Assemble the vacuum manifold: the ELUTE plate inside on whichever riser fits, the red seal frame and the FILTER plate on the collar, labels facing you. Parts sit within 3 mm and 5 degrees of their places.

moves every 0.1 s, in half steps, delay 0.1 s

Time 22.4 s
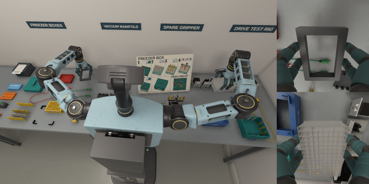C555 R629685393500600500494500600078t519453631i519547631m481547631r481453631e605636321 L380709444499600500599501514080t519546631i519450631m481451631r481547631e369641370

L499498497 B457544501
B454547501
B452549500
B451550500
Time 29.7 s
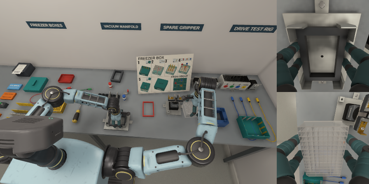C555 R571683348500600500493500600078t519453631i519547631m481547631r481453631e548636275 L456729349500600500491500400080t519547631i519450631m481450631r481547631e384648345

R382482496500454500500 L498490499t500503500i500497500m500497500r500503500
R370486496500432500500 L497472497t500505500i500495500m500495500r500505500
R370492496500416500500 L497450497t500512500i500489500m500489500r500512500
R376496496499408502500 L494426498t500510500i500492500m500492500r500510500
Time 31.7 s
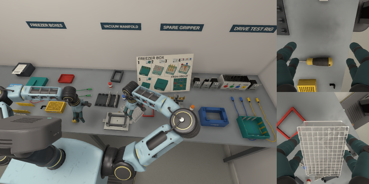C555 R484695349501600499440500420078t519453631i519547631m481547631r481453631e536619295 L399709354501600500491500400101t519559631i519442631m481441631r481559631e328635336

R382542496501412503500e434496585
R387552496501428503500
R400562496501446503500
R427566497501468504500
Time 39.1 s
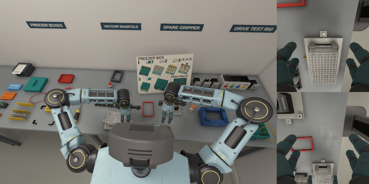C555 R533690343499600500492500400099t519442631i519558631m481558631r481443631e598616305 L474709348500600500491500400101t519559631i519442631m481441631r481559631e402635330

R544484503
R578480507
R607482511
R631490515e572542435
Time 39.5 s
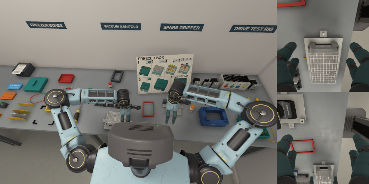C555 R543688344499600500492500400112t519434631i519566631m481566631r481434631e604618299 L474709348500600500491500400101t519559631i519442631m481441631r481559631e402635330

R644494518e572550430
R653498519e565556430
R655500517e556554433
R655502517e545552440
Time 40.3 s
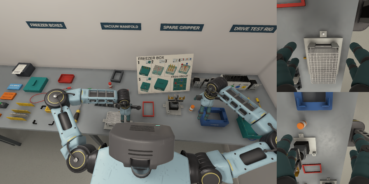C555 R589689350498600500493500400112t519434631i519566631m481566631r481434631e620633280 L474709348500600500491500400101t519559631i519442631m481441631r481559631e402635330

R635572514501500496500
R625580513
R613576511
R592564510
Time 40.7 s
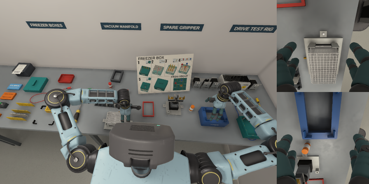C555 R610700352498600500493499400112t519434631i519566631m481566631r481434631e622638277 L474709348500600500491500400101t519559631i519442631m481441631r481559631e402635330

R568546507
R539526503
R519512500
hold
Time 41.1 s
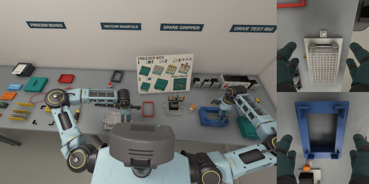C555 R621708353499600500493500400112t519434631i519566631m481566631r481434631e622640278 L474709348500600500491500400101t519559631i519442631m481441631r481559631e402635330

hold
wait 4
R494496498
hold
hold
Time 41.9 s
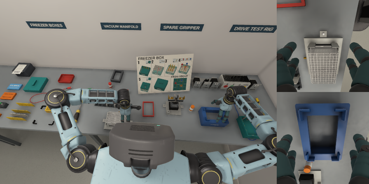C555 R622708354500600500493500400112t519434631i519566631m481566631r481434631e622640278 L474709348500600500491500400101t519559631i519442631m481441631r481559631e402635330

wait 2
Rt500498499i500502499m500502499r500498499
Rt500491496i500509496m500509496r500491496
Rt500481489i500519489m500520489r500481489
Rt500476485i500525484m500525484r500476484
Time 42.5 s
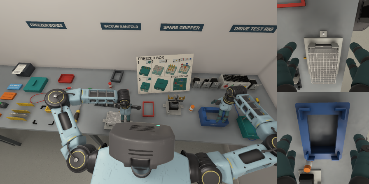C555 R622708354500600500493500400112t519429629i519570629m481570629r481430630e622640278 L474709348500600500491500400101t519559631i519442631m481441631r481559631e402635330

Rt500480486i500521485m500521485r500479485
hold
hold
hold
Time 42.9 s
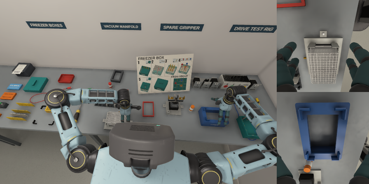C555 R622708354500600500493500400112t519407614i519592615m481592615r481408615e622640278 L474709348500600500491500400101t519559631i519442631m481441631r481559631e402635330

Rr500499499
Rt500513508i500487509m500487508r500513508
Rm500487508
Ri500487508m500488507
Rt500509505i500490506m500490506r500510506
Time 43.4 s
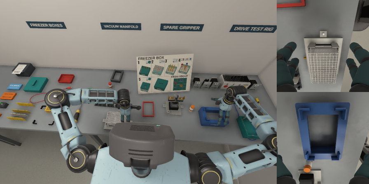C555 R622708354500600500493500400112t519415620i519586619m481586619r481414619e622640278 L474709348500600500491500400101t519559631i519442631m481441631r481559631e402635330

Rt500503501i500497501m500496502r500504502
Rt500504503i500496503m500496503r500504503
Rt500501501i500495503m500497502r500504502
Rt500504503i500490505m500493504r500508504
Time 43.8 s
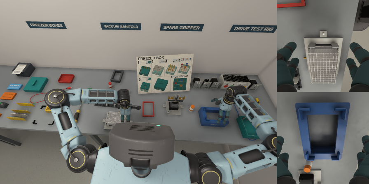C555 R622708354500600500493500400112t519422623i519578623m481578623r481422623e622640278 L474709348500600500491500400101t519559631i519442631m481441631r481559631e402635330

Rt500501500i500498501m500499501r500502501
Rt500504502i500494503m500494503r500506503
Rt500499500i500504498m500502499r500498499
Rt500499500
Rt500499500i500504498r500497499
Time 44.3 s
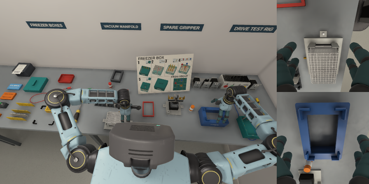C555 R622708354500600500493500400112t519425626i519572627m481573627r481427626e622640278 L474709348500600500491500400101t519559631i519442631m481441631r481559631e402635330

hold
hold
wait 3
R499508497
R499524497
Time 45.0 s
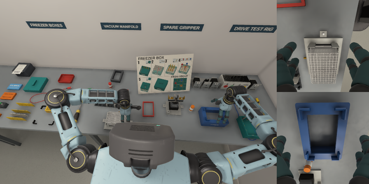C555 R622708354500600500493500400112t519424626i519575626m481576625r481424625e622640278 L474709348500600500491500400101t519559631i519442631m481441631r481559631e402635330

R499540497e495494513
R499550497e494492517
R499550497e493490519
R499546497e493490521
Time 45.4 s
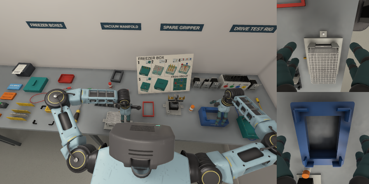C555 R622715354500600500493500400112t519424626i519575626m481576625r481424625e622640279 L474709348500600500491500400101t519559631i519442631m481441631r481559631e402635330

R499536497t500512506i500489506m500489506r500512506e493492519
R499524497
R499510497501500498500t500512504i500489505m500489505r500512505
Rt500508501i500490502m500490502r500510502
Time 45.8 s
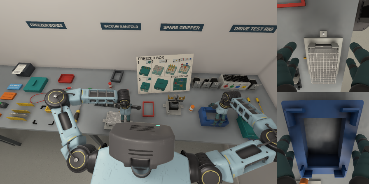C555 R622721354500600500493500400112t519433630i519568630m481568630r481433630e621638282 L474709348500600500491500400101t519559631i519442631m481441631r481559631e402635330

R497500497t500504502i500498501m500499500r500506502
Rt500507503i500493503m500495502r500511504
Rt500511504i500487505m500488505r500516505
Ri500484505m500486505
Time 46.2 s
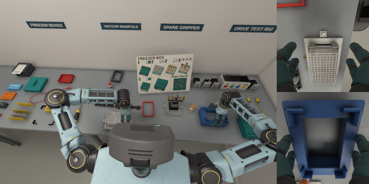C555 R622721354500600500493500400112t519435631i519568630m481568629r481435631e621638282 L474709348500600500491500400101t519559631i519442631m481441631r481559631e402635330

R499498497m500485505
R499482497
R499458497
R499422497
R496388499
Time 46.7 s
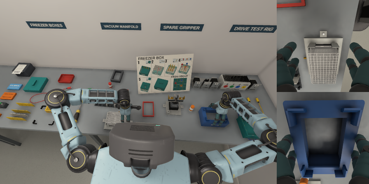C555 R622719354500600500493500400112t519436631i519567630m481567630r481436631e621638281 L474709348500600500491500400101t519559631i519442631m481441631r481559631e402635330

R497360497
R497348497
R499350497
R496362499e491468501
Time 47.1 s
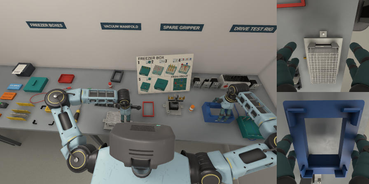C555 R622700353500600500493500400112t519436631i519567630m481567630r481436631e621634277 L474709348500600500491500400101t519559631i519442631m481441631r481559631e402635330

R496388499
R496416499
R497448497
hold
